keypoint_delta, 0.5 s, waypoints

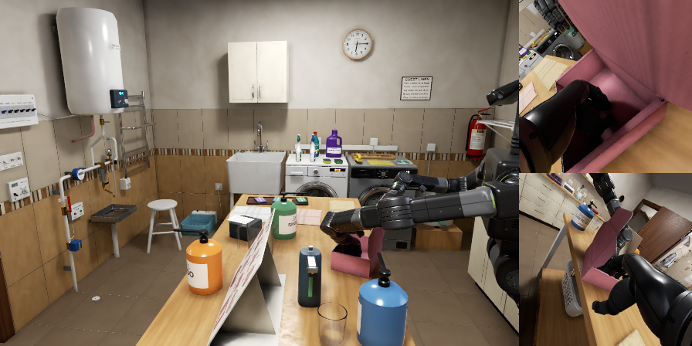R 563 549 1440, -27 91 -32, -59 -42 -69, 66, tips 15 6 124, 21 87 125, 4 87 125, -13 87 122, -27 89 109. L 366 661 1255, 12 99 -5, -68 4 -74, 17, tips 17 -35 122, 21 -67 125, 4 -65 123, -12 -68 121, -28 -72 109. Base. Camera 1537, 0 23 97, 100 1 0

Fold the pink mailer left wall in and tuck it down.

R553541432464494471457460491t500500500i500501500m500500500r500500500l500500500 L501512497492500487509500507t499510503i500499500m500496502r500498501l500500500 B500500500
